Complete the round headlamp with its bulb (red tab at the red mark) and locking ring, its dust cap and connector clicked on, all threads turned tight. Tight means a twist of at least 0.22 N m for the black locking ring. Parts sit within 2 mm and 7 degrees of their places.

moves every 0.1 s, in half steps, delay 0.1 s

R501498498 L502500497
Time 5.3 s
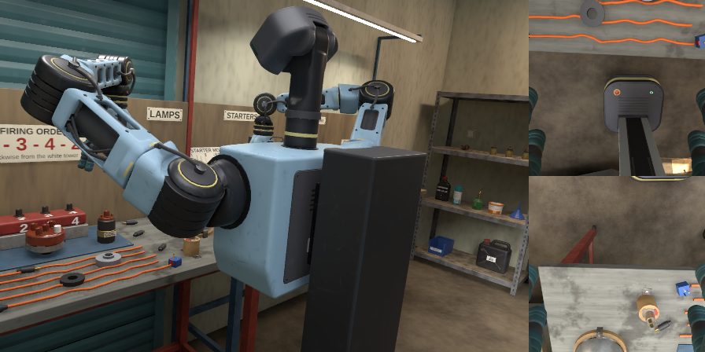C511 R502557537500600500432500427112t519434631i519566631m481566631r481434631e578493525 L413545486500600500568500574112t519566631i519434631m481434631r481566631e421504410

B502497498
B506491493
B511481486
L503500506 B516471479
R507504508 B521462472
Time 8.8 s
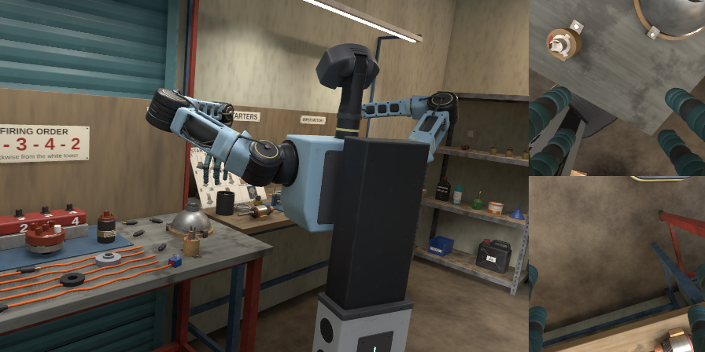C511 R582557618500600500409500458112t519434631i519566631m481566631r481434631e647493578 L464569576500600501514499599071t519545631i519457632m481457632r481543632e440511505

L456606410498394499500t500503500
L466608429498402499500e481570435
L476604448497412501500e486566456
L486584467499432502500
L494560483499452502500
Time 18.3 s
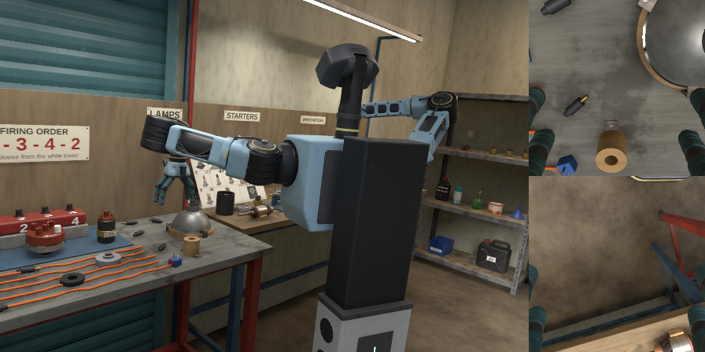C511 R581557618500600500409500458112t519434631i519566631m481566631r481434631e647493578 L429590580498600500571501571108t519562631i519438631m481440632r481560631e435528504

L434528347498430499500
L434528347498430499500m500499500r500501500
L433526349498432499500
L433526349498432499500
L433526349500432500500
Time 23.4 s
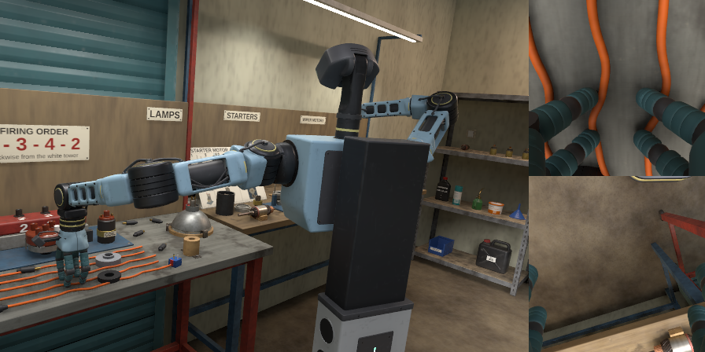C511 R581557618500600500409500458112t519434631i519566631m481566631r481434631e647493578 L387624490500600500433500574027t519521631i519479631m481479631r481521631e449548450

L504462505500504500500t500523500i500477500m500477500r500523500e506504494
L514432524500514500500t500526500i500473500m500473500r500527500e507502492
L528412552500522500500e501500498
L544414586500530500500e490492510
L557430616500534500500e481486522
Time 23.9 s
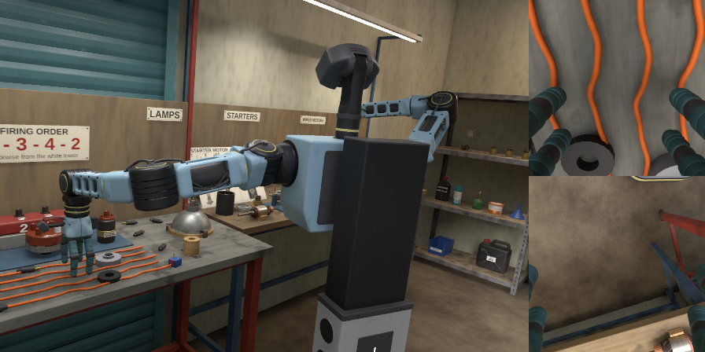C511 R581557617500600500409500458112t519434631i519566631m481566631r481434631e647493578 L389614495500600500438500579078t519548631i519453632m481453632r481547632e450548449

R503500499 L565448634500536500500e471484536
L570456642500538500500t500501500
L573460645501538498500
L574462646501538498500
L576464647501538498500
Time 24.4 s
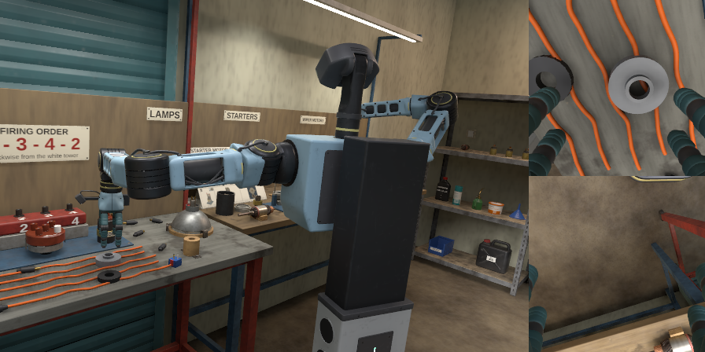C511 R581557618500600500409500458112t519434631i519566631m481566631r481434631e647493578 L401604521499600500460500592083t519549631i519450631m481451631r481549631e444545456

L574464646501538498500
L574464646501538498500
L574464646501538498500
L574464646501536498500
L573464648503536499500
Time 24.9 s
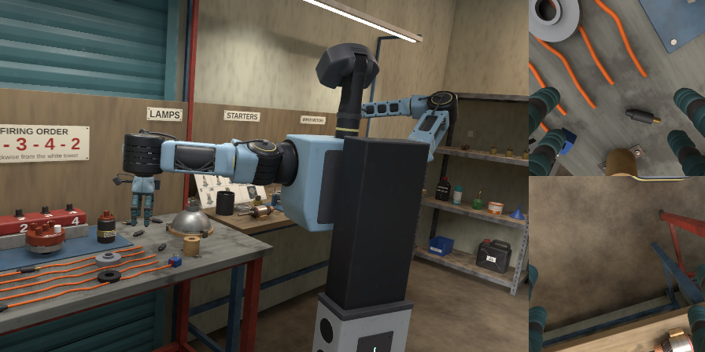C511 R581557618500600500409500458112t519434631i519566631m481566631r481434631e647493578 L415597550500600499484501599083t519550631i519450631m481451631r481549631e436536474

L573462648503536499500e495454637
L575462649503538499500e507456641
L573462648502538501500e519460643
L574462646502538501500e531466645
L574464646503538499500
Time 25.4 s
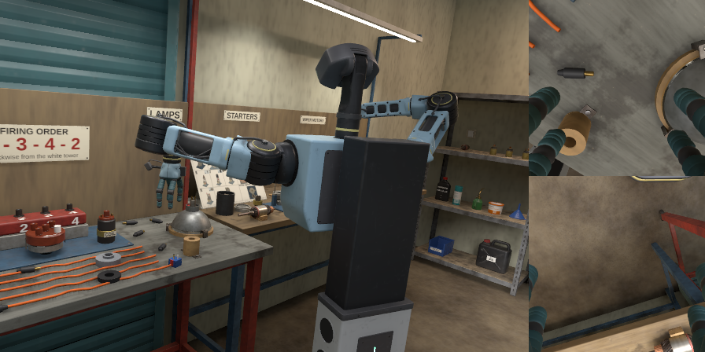C511 R581557618500600500409500458112t519434631i519566631m481566631r481434631e647493578 L429590579500600499510501600083t519550631i519450631m481451631r481549631e435527501

L574464646503536499500
L569470636503534499500
L563478622503530499500
L547496588503524499500
L531510556502518501500
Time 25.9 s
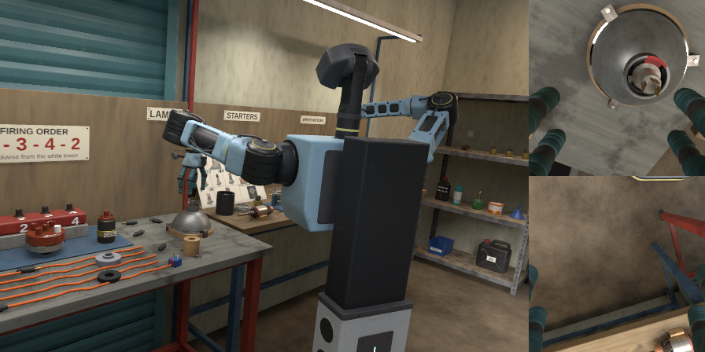C511 R582557618500600500409500458112t519434631i519566631m481566631r481434631e647493578 L443584608500600499534501594083t519550631i519450631m481451631r481549631e448524531

L515514527
hold
hold
hold
hold
hold
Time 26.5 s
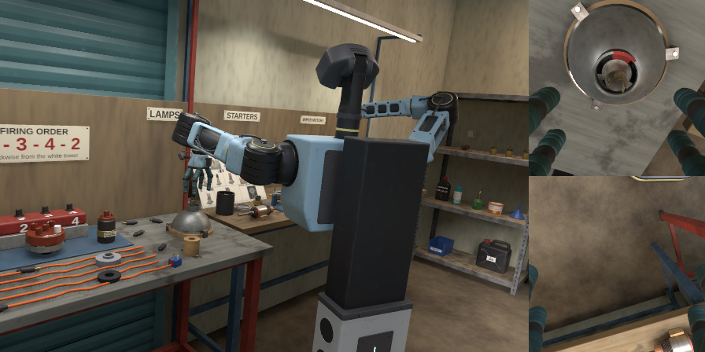C511 R582557618500600500409500458112t519434631i519566631m481566631r481434631e647493578 L445586611500600500538500592083t519550631i519450631m481451631r481549631e450526535

hold
hold
L497498496
hold
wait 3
L502512497t500489500i500511500m500511500r500489500
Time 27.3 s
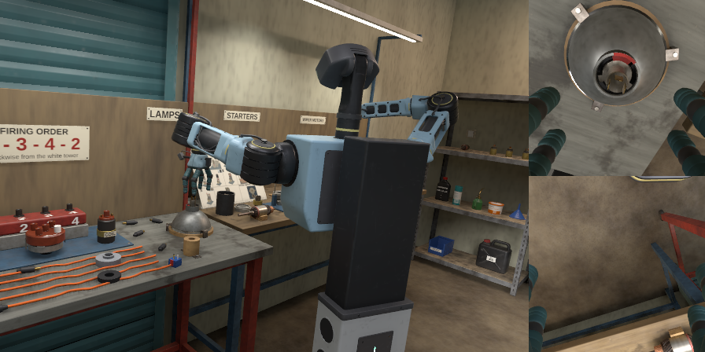C511 R582557618500600500409500458112t519434631i519566631m481566631r481434631e647493578 L445586611500600500538500592083t519550631i519450631m481451631r481549631e450526535

L502526497
L503540495t500489500i500511500m500511500r500489500
L502548497t500489500i500511500m500511500r500489500
L502546497t500488500i500512500m500511500r500489500
L502540497t500488500i500512500m500511500r500488500
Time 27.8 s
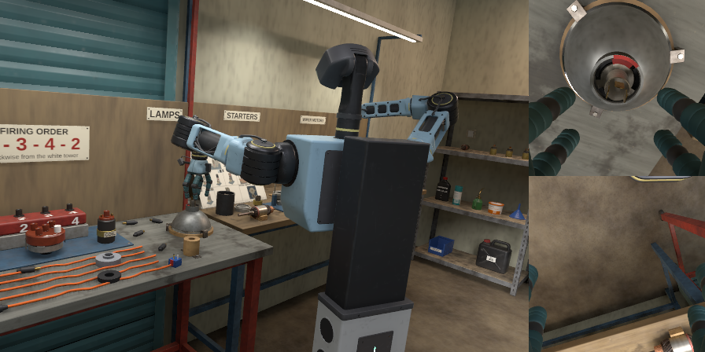C511 R582557618500600500409500458112t519434631i519566631m481566631r481434631e647493578 L445592611500600500538500592055t519535631i519463631m481464632r481537631e450528535

L502526497t500488500i500512500m500512500r500488500
L501516498t500487500i500513500m500513500r500487500
Lt500487500i500513500m500513500r500487500
Lt500494499i500513499m500513499r500487499
Lt500494499i500506499m500507499r500494499
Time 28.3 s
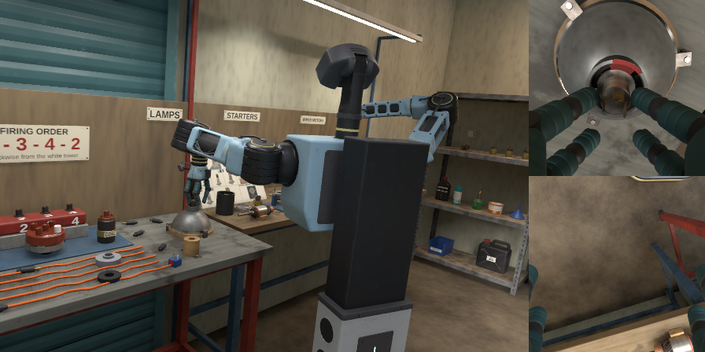C511 R582557618500600500409500458112t519434631i519566631m481566631r481434631e647493578 L445597611500600500538500592019t519516632i519481632m481481632r481519632e450530535

Lt500499499i500500499m500506499r500494499
Lt500491498i500510497m500508497r500492497
Lt500487495i500520492m500516493r500484493
Lt500483493i500527488m500521489r500479489
Lm500516491r500484491
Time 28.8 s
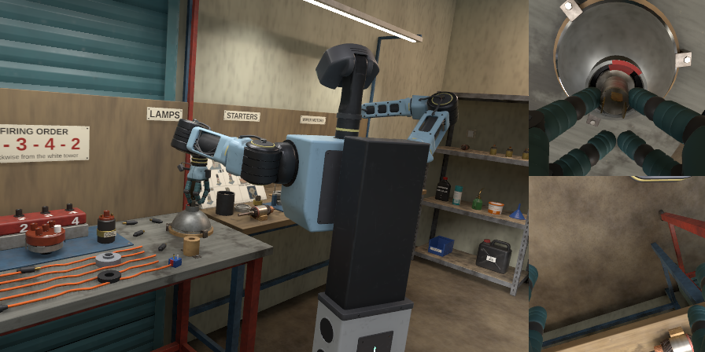C511 R582557618500600500409500458112t519434631i519566631m481566631r481434631e647493578 L445597611500600500538500592016t519515631i519482631m481494628r481506628e450530535

L500498496t500483492i500527487m500514492
L500496496500510500500t500483493r500486493
L500496496500518500500
L500496496500524500500
L500498496501522503500
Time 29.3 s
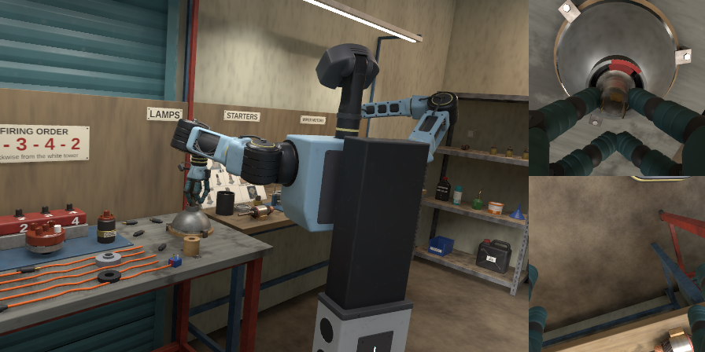C511 R582557618500600500409500458112t519434631i519566631m481566631r481434631e647493578 L445596611500600500543500590015t519514631i519482631m481495628r481505628e450530535

L500500496501516503500
L500502496
L502506497500504500500
L502508497
L501508498
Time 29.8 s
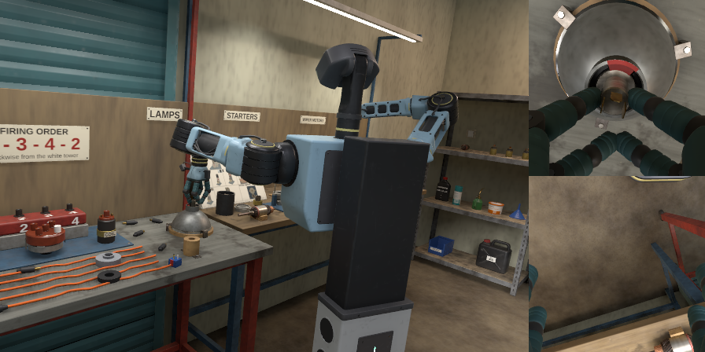C511 R582557618500600500409500458112t519434631i519566631m481566631r481434631e647493578 L445597611499600500551501586015t519514631i519482631m481494628r481505628e449531535

L501508498
hold
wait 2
Lt500491497i500514495m500507497r500493497
L499498497t500499500i500499500m500501500r500501500
Lt500502500i500498500m500498500r500502500
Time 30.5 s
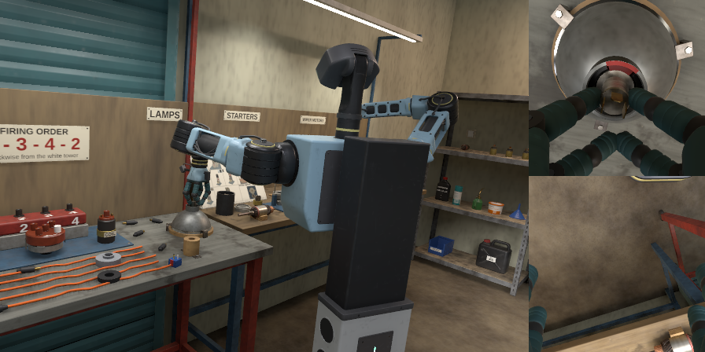C511 R582557618500600500409500458112t519434631i519566631m481566631r481434631e647493578 L445598611499600500551501586016t519514631i519482631m481494628r481506628e449531535

L499496497t500504500i500496500m500496500r500504500
Lt500511499i500491499m500487501r500513501
L502492497t500524499i500478499m500474502r500526502
L502484497t500530500i500471500m500464503r500536503
L502472497t500523500i500479500m500470502r500530502
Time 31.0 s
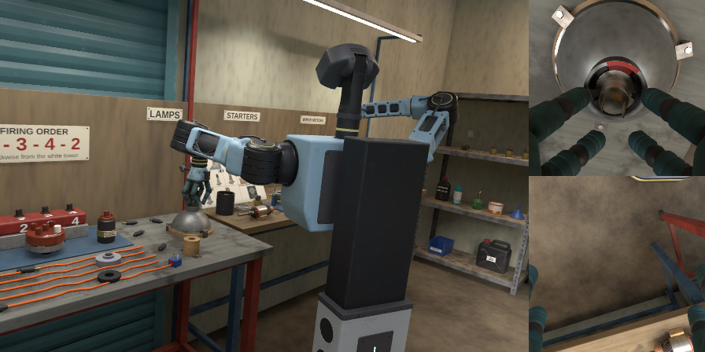C511 R582557618500600500409500458112t519434631i519566631m481566631r481434631e647493578 L445597611499600500551501586046t519531631i519468631m481478630r481522630e449531535

L501458498t500512500m500480501
L499450497r500510500
L499452497m500495500
L499462497
L502476497
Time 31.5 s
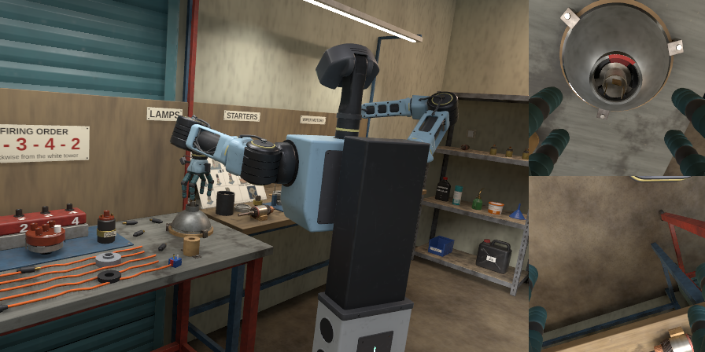C511 R582557618500600500409500458112t519434631i519566631m481566631r481434631e647493578 L445590611499600500551500586079t519548631i519452631m481453632r481547632e449528534

hold
hold
hold
hold
L497486489500492500500t500506500i500493500m500493500r500507500
L491474475500484500500t500515500i500485500m500485500r500515500
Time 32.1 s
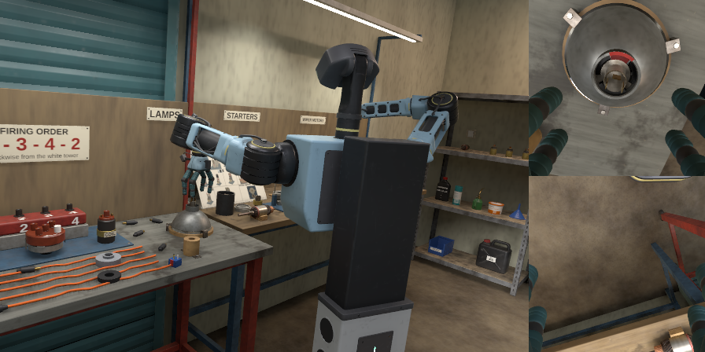C511 R582557618500600500409500458112t519434631i519566631m481566631r481434631e647493578 L445587611499600500551501586080t519548631i519452631m481452632r481548632e449527534

L479480436500466500500
L467496395500452500500m500490499r500510499e445486405
L456514361500440500500e436494373
L449526344501432498500e440502352
L449532337499430497500
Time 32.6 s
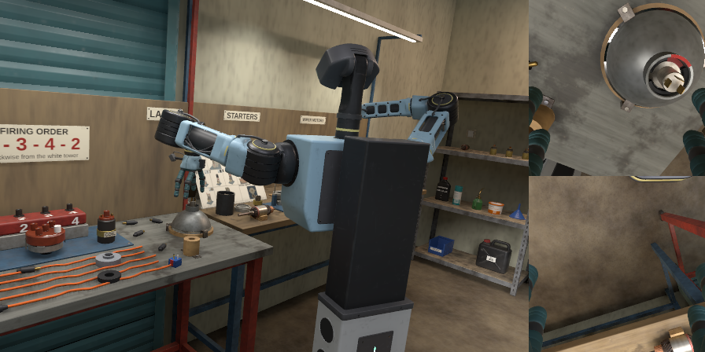C511 R582557618500600500409500458112t519434631i519566631m481566631r481434631e647493578 L439586595498600500526500597109t519563631i519437631m481437631r481563631e442524521

L450534335499428497500
L451534333499428497500
L451534333498428499500
L451536333498428499500
L450536335498428499500
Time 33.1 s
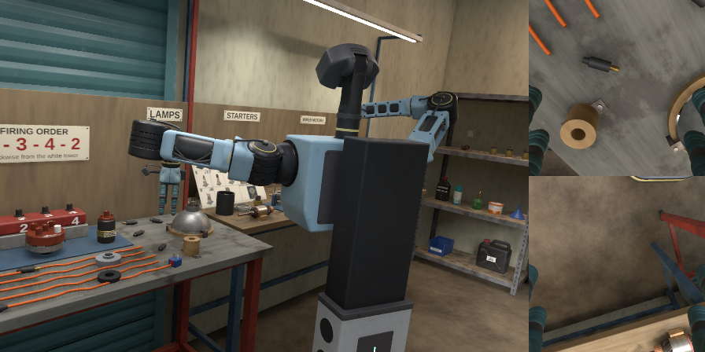C511 R582557618500600500409500458112t519434631i519566631m481566631r481434631e647493578 L429592563499600501477499597110t519563631i519437631m481437631r481563631e434530489

L450536335498428499500
L450536335498428499500
L449536332498426499500e564564373
L449536332498426499500e572564387
L449534332498426499500e576556400
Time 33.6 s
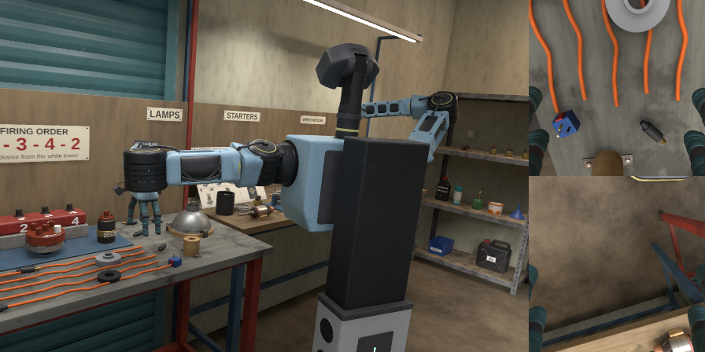C511 R581557618500600500409500458112t519434631i519566631m481566631r481434631e647493578 L418600531500600501434499575110t519563631i519437631m481437631r481563631e441542460

L450538338498428499500e577550415
L455548354497434501500e569538433
L463556377497440501500e554526452
L476558416497454501500e533516473
L487550449497468501500e519510486
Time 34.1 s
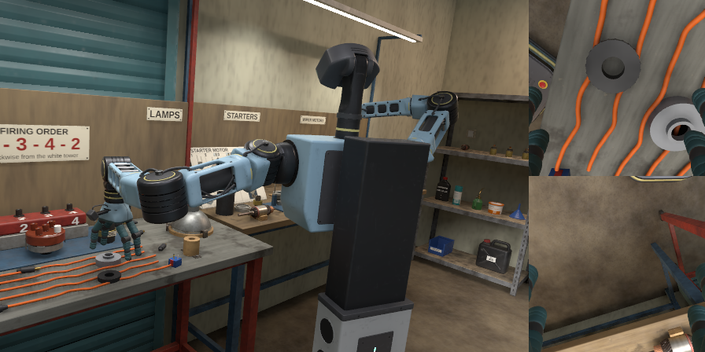C511 R581557617500600500409500458112t519434631i519566631m481566631r481434631e647493578 L408609503500600501408500538110t519563631i519437631m481437631r481563631e455552443

L495534477497482501500
hold
L502506497500496500500
hold
hold
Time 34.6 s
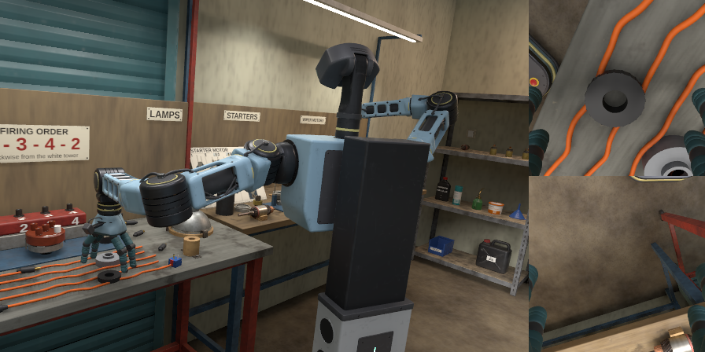C511 R581557618500600500409500458112t519434631i519566631m481566631r481434631e647493578 L407614498500600500404500527110t519563631i519437631m481437631r481563631e458553442

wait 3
L503498499
hold
hold
L504510500t500488500i500512500m500512500r500488500
L505522498
L504534497499500502500t500488500i500511500m500512500r500488500
L504542497t500489500i500510500m500511500r500489500
L503540499t500488500i500511500m500511500r500488500
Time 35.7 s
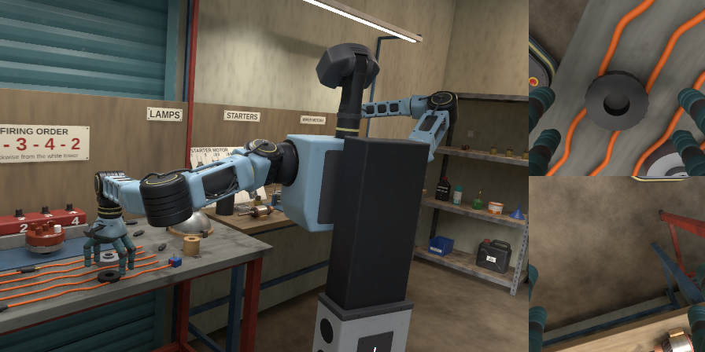C511 R581557618500600500409500458112t519434631i519566631m481566631r481434631e647493578 L407618498500600500404500527086t519550631i519449632m481449631r481551631e457553442

L503534499t500488500i500511500m500512500r500488500e498506503
L503522499t500489500i500510500m500511500r500489500
L503514499t500488500i500511500m500511500r500488500
Lt500488500i500511500m500512500r500488500
Lt500488500i500511500m500512500r500488500
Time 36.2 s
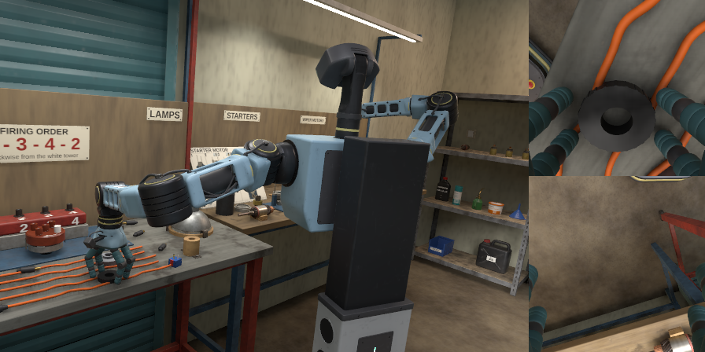C511 R581557618500600500409500458112t519434631i519566631m481566631r481434631e647493578 L407624498500600500404500527057t519535631i519461632m481463631r481537631e457554442

Lt500495500i500512500m500512500r500488500
Lt500496499i500506499m500508499r500494499
Lt500487496i500519495m500522494r500481494
Lt500478492i500531488m500534487r500468487
Lt500476491i500534486m500538485r500464485
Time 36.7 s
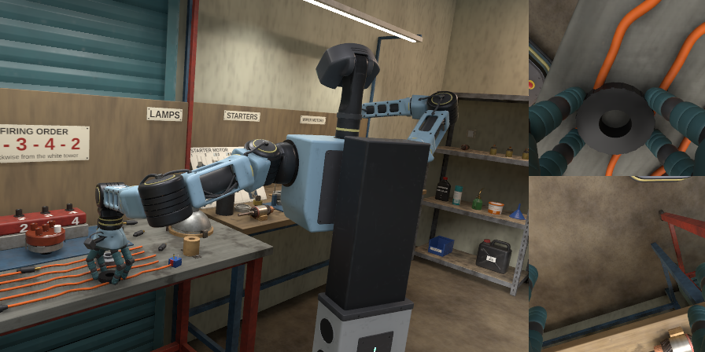C511 R581557618500600500409500458112t519434631i519566631m481566631r481434631e647493578 L408624499500600500404500527041t519527631i519470632m481468632r481530632e457554442

L501498498t499483494i500525491m500529490r500473490
L501494498t499485495i500523492m500527491r500476492
L503480499500498500500
L503462504500494500500t499483495i500527491m500530489r500472490
L509436525500480500500t499480494i500530489m500534487r500469488
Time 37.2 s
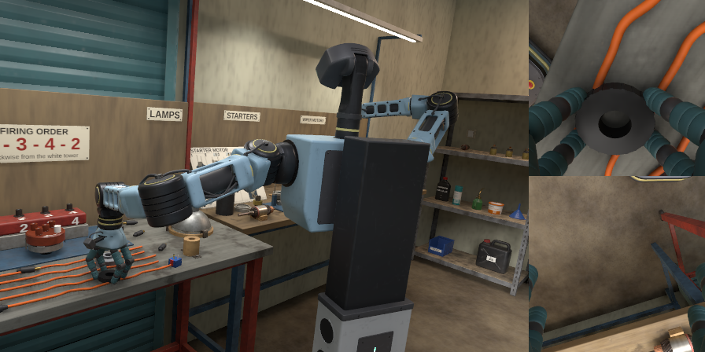C511 R581557618500600500409500458112t519434631i519566631m481566631r481434631e647493578 L407623499500600500404500527039t519526630i519471631m481469631r481528631e457553442

L517416553500466500500t499478493i500533487m500537485r500466486e483496514
L528418589500456500500t499478492
L537432619500450500500
L543448638500448500500m500536485
L546456649501446498500
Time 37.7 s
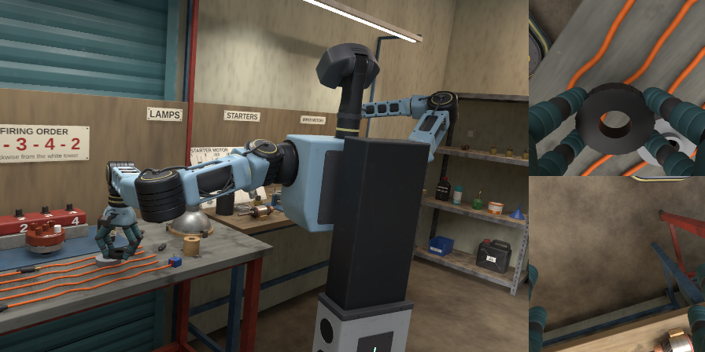C511 R581557617500600500409500458112t519434631i519566631m481566631r481434631e647493578 L412609513499600500400499502039t519526630i519471631m481469631r481528631e450550449

L546460649501446498500
L547464650501446498500
L547464650502446501500
L548466652502446501500
L548466652503446499500
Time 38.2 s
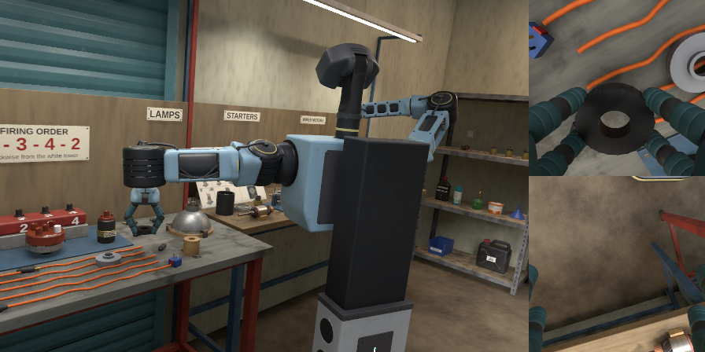C511 R581557618500600500409500458112t519434631i519566631m481566631r481434631e647493578 L419602540500600499405499470039t519526630i519471631m481469631r481528631e438540466

L547466654503446499500
L547464654503446499500
L547464654503444499500
L550464653503444499500
L549464655503446499500
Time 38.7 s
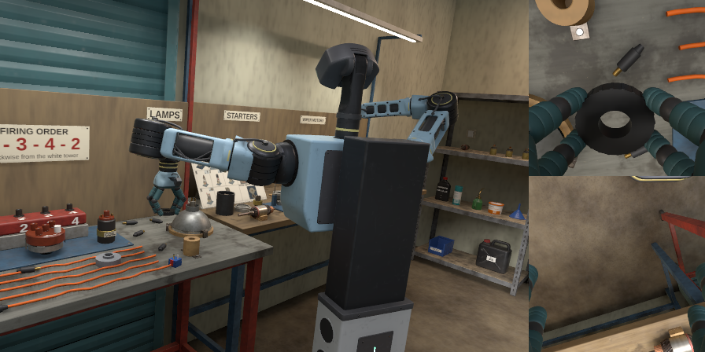C511 R581557618500600500409500458112t519434631i519566631m481566631r481434631e647493578 L429595573500600499425499434039t519526630i519471631m481469631r481528631e435527501

L548464652502446501500
L546466651502446501500
L545470642503450502500
L540480625503456502500
L531496593504466500500
